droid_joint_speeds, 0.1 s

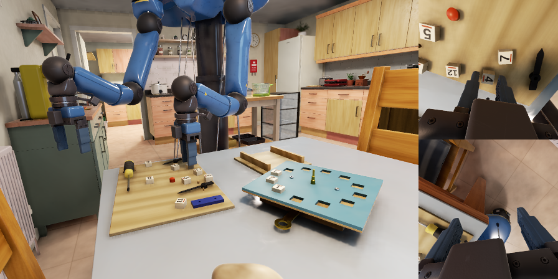R joints -8 28 83 0 -111 7, 590 -148 102, 0 0 -100, 0 -100 0, 94. L joints -11 0 111 0 -110 -23, 420 153 37, 0 0 -100, -56 -83 0, 31. Torso joints 655. Base. Camera 1005 506 267, -88 -42 -24, -42 91 -5

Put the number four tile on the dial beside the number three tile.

[0.00, 0.00, -0.01, 0.00, 0.00, 0.00, 0.00, 0.01, -0.01, -0.09, 0.00, 0.10, -0.01, 0.67, 0.000, 0.000, 0.000, 0.00]
